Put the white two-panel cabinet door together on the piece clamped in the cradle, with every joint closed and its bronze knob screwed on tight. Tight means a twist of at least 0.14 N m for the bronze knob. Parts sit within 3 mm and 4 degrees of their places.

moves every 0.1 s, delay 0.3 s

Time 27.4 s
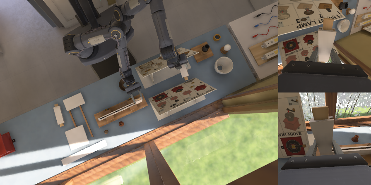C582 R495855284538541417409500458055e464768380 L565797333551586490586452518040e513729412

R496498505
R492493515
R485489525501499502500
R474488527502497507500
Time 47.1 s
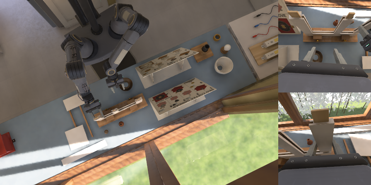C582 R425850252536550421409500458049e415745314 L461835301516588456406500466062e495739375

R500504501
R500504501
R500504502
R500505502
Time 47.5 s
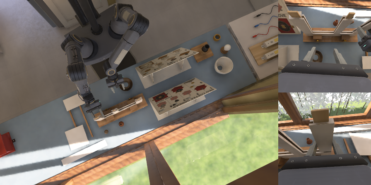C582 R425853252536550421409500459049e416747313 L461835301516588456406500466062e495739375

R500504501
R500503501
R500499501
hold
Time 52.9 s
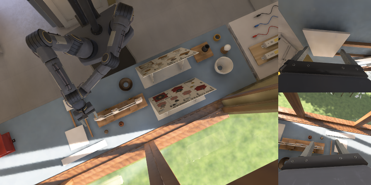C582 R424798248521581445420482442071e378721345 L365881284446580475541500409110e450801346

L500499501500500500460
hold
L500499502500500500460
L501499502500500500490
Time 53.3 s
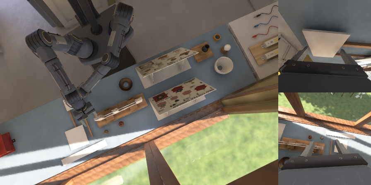C582 R423798248521581446421482442068e377721345 L365881284446580475541500409110e450801346

L501498501500500500490
R502499504501497500500 L501488501500500500490
R503499508502492500500 L501476501499501500500
R503498512503487500500 L510467500494505496500
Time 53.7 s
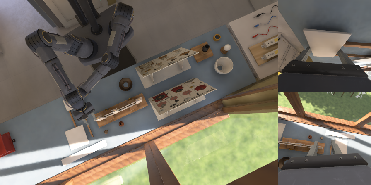C582 R423798248521581446421482442043e377721345 L365881284446580475541500409094e450801346

R504499515504484500500 L521463499489511490500
R506498516505481500500 L532463497484516485500
R507498518506478500500 L539466495480520482500
R507498518507478501500 L540469495480522480500
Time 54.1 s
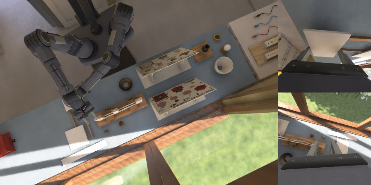C582 R424798251528583452430484431043e374721345 L368871284448581473537493407094e454789346

R507499517508478503500 L540469495481522479500
R508499516509478504500 L542468494482523478500e515465511
R509499516509479505500 L543469495483523477500
R509499515510479506500 L546468496483523476500
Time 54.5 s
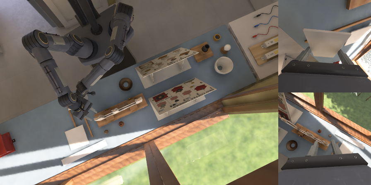C582 R427798258539587471455491411043e373722342 L384857282462585463501461408094e462771349

R509499514511480507500 L547469497485522476500
R509499512512481507500 L549469497486521476500
R509499512512481506500 L553468498485522474500
R508501512511484505500 L551470499487521475500
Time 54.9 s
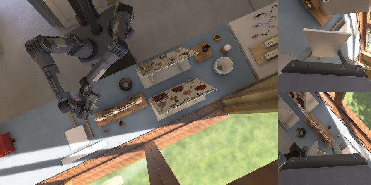C582 R431797264537593496485502401043e379725335 L402844279476585452457447427094e470757355

R507503512510486504500 L549471500488519476500
R508507511508488503500 L540477500491515480500
R507511511507490502500 L529483500494511485500
R506517511504494502500 L515491501497505492500e503494506
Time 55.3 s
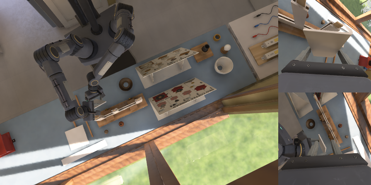C582 R434798268527594521510519402043e386729326 L424831278490580441420459457094e480746364

R506522511 Le499497503
R506522510500500500500 L500499502500500500500
R505520509
R504512506
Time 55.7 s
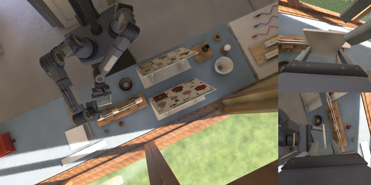C582 R437804272520593532521527406043e390732322 L435825278497577436408472472094e482742367

R502504503
hold
hold
R500499502500500500460
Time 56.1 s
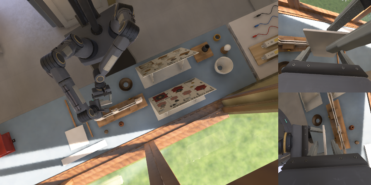C582 R439811275521593532521527406043e390732322 L435825278497577436408472471094e483742367

R500499502500500500460
R500499502500500500460
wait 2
R500499501500500500467
hold
L500499501
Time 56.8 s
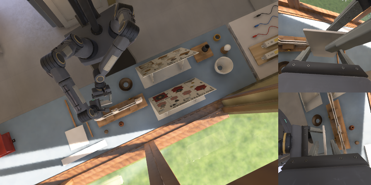C582 R439811275521593532521527406025e390732322 L435825278497577436408472471094e483742367

hold
hold
hold
hold
hold
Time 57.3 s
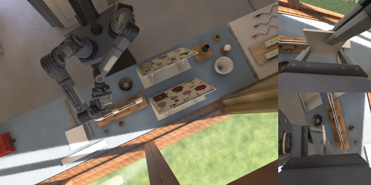C582 R438811275521593532521527406005e390732322 L435825278497577436408472471094e483742367

R501499502
hold
R501499503
hold
hold
L500499501500500500516
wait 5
L500499502
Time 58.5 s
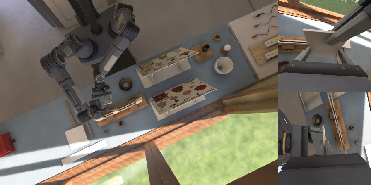C582 R439811275521593532521527406005e390732322 L435825278497577436408472471109e483742367

L500494507
L500488514
L499482517499501499500
L497478516497503498500
L494473515496505497500
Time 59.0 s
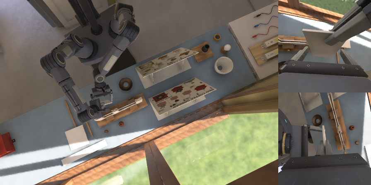C582 R439811275521592532521528406005e390732322 L435824279496577436408472471110e483740369

R500498501499500500500 L491469515494506496500
R499489496497498497500 L487467509492508493500
R498477490495495492500 L483465502489511490500
R495463482493492487500 L482467498488511490500
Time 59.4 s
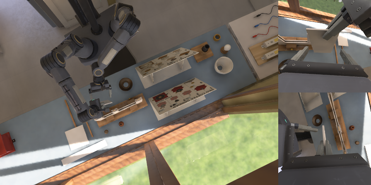C582 R439811275521593532521527406005e390732322 L433813286496574433406474477110e484734377

R494453477490489484500 L485472498489509491500
R498457474491491482500 L488477499492507493500
R504470473494494481500 L491481500494506494500
R506492481497497487500 L495488500496503496500
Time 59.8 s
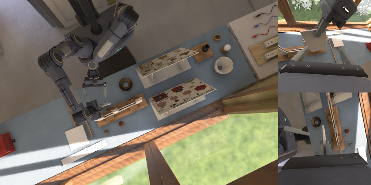C582 R437800269531591526533516407005e385731323 L426800286494563423401485495110e480730381

R504509493 L499496500498501499500
R501511501
R500505502500501499500
R500500502 L500499502
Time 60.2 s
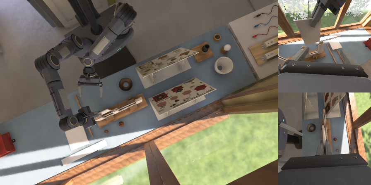C582 R438791259548585523542500409005e383734319 L422793285494558419400493503110e479729383

R500499502500500500500
hold
R501501501
R500503500
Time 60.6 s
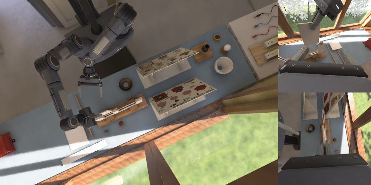C582 R438793259549584522541500409005e382734320 L422793285493558419400492503110e479729383

R500504501
R500504501
R500504502
R500504502
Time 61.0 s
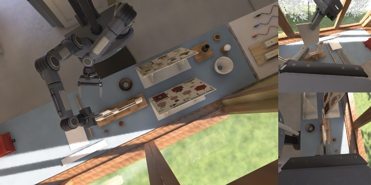C582 R438794259549584522542500409005e382735319 L422793285493558419400492503110e479729383

R500504502
R500505501
R500505501
R501504502
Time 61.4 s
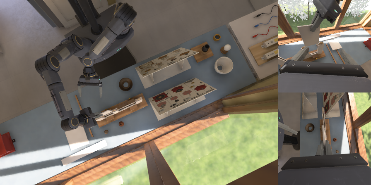C582 R438797259549584522541500409005e382735319 L422793285493558419400492503110e479729383

R501504502
R500504502
R500504502
R500504502
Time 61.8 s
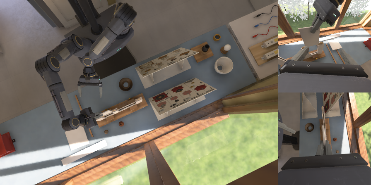C582 R438799259549584522541500409005e382735318 L422793285493558419400492503110e479729383

R500504501
R500504501
hold
R501500502
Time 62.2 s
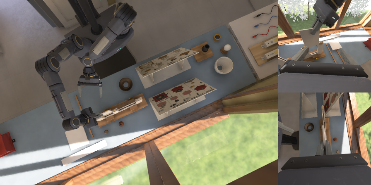C582 R438802259549584523542500409005e382736318 L422793285493558419400492503110e479729383

hold
hold
R500512501
R500525501
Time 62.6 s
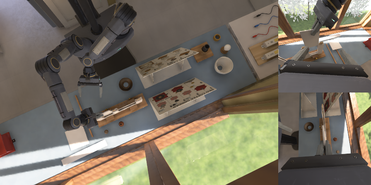C582 R438803259549584522541500409005e382736318 L422793285493558419400492503110e479729383

R500534502
R500535502
R500537502
R500537501e506511488
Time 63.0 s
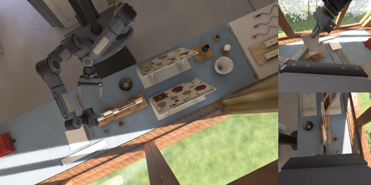C582 R438812259549584523541500409005e382738315 L422793285493558419400492503110e479729383

R500535501
R500533501
R500525502
R500515502
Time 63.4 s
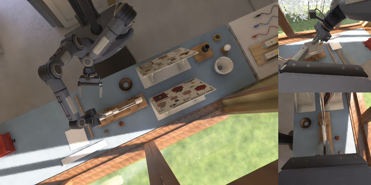C582 R438828259549584523542500409005e384742311 L422793285493558419400492503110e479729383

R500508501
R500507501
hold
hold
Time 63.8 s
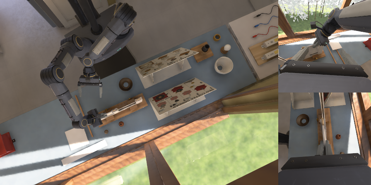C582 R438837259549584522542500409005e384745308 L422793285493558419400492503110e479729383

hold
R500499502500500500525 L500499502500500500460
L500499502500500500460
L500499502500500500460
L500499502500500500460
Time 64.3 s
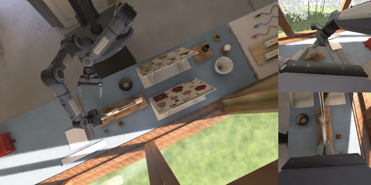C582 R438838259549584522541500409005e384746307 L422793285493558419400492503110e479729383

L501499501500500500460
L501499501499500500460
L500499502499500500460
L500499502500500500460
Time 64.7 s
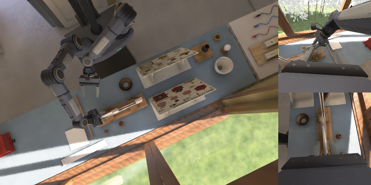C582 R438838259549584523541500409030e384746307 L422793285493558419400493503070e479729383

L500499502500500500460
L501500501500500500460
hold
hold
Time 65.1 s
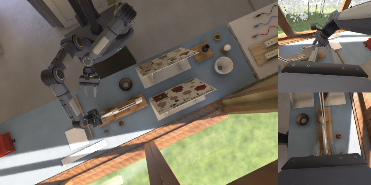C582 R438838259549584523541500409030e384746307 L422793285493558419400492503026e479729383

R499497501 L501500502500499500500
R494488498 L506506501503497501500
R488476495 L512514500506494502500
R482466492499500500500 L520523498509490502500
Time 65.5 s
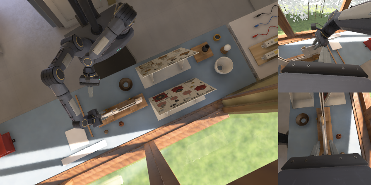C582 R438838259549584523542500409030e384746307 L422794285494558419400492502000e479729383

R481461487497502500500 L525528497511488502500
R493469470490510501500 L526532497512486503500
R508482453483517501500 L526531498511486503500
R519489443479522500500 L527531498511486502500
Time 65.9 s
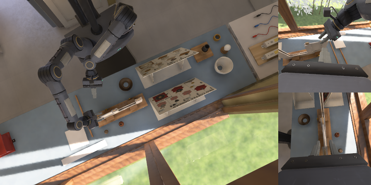C582 R431825255549585520540498408030e381742311 L430803284502568426401490488000e480732378

R521494444478522499500 L524527499510487501500
R517496457482517498500 L518520499507490501500
R512497471487512498500 L512514500505493501500
R506498486493507499500 L506507501503496500500
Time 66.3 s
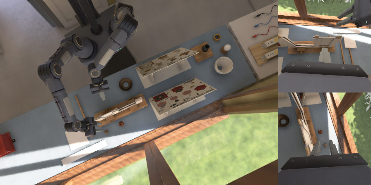C582 R437820232550585483513473405030e385741312 L441816283513579440406490467000e481738372

hold
hold
hold
B500499499
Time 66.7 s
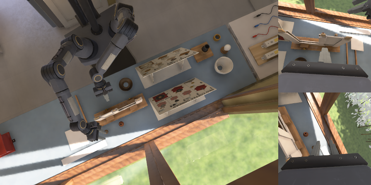C582 R440819224548581467502462408030e387741312 L444820282517582445409492460000e481740369

B502492491
B506479475
B511465458
R495502497 B513455445
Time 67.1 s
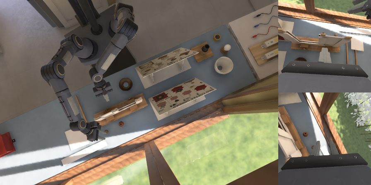C582 R438819224548581467501461408030e385741311 L443820282516582444408491461000e480740368

B514447437
B514445435
B514448437
B512456445
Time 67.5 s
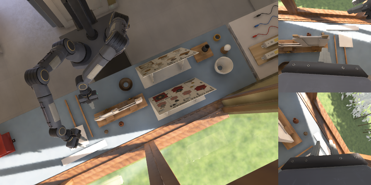C582 R395820208542581460487462409030e357741303 L409820265507582443403491475000e459740345

B510466458
B506480476
hold
hold
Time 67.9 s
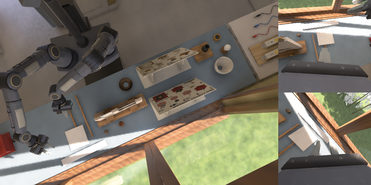C582 R348819200536581453472461412030e327741301 L371820254498582442401492491000e434740325

hold
hold
hold
hold
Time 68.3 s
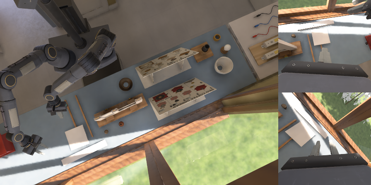C582 R346819201535581453471461412030e324741301 L369820254497582442401491493000e432740324

hold
R502509502502505498470 L508509495500498500500
R503522503504510496500 L515521487501496499500
R505537504506516494500 L523534479502494499500
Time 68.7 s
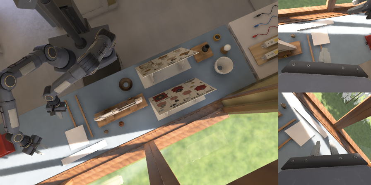C582 R345819200535581453471461412030e324741301 L368820254497582442401492493000e432740324

R506545504507521493500 L528540474502493499500
R507549505508523492500 L530543473502492498500
R507551506508524492500 L531544472502492498500
R507552506507525492500 L531545472502492498500
